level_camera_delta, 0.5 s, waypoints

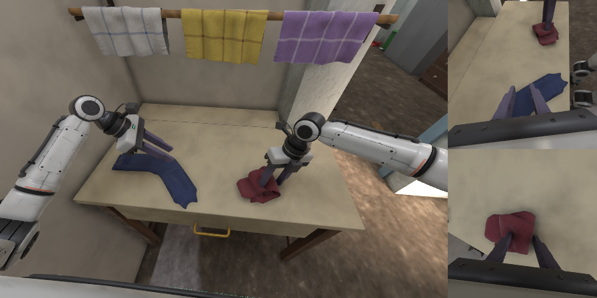R 169 533 309, -17 98 -3, 96 18 20, 58. L -196 460 383, 55 83 14, 24 0 -97, 38. Base. Head 6 49. Camera 1340, 0 75 66, 100 0 0

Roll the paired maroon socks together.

R500508500500500500500 L500501500500500499499 B500500500 E500497
